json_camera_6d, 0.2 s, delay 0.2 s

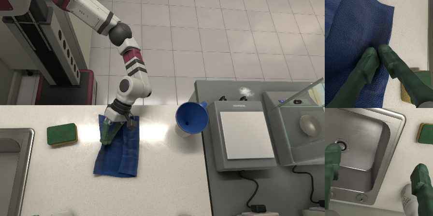R -511 28 507, -13 38 92, 99 0 14, 100. L -198 113 749, -45 87 21, -45 -1 -89, 2. Camera 796, 13 -38 -92
{"right": {"position": [-0.511, 0.028, 0.507], "rotation": [-0.054, -0.925, 0.375, 0.990, -0.001, 0.140], "gripper": 0.100}, "left": {"position": [-0.198, 0.113, 0.749], "rotation": [0.774, 0.494, -0.396, -0.449, -0.013, -0.893], "gripper": 0.002}}

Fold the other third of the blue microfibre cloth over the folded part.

{"right": {"position": [-0.511, 0.028, 0.507], "rotation": [-0.054, -0.925, 0.375, 0.990, -0.001, 0.140], "gripper": 0.100}, "left": {"position": [-0.170, 0.111, 0.750], "rotation": [0.835, 0.516, -0.190, -0.251, 0.049, -0.967], "gripper": 0.000}}
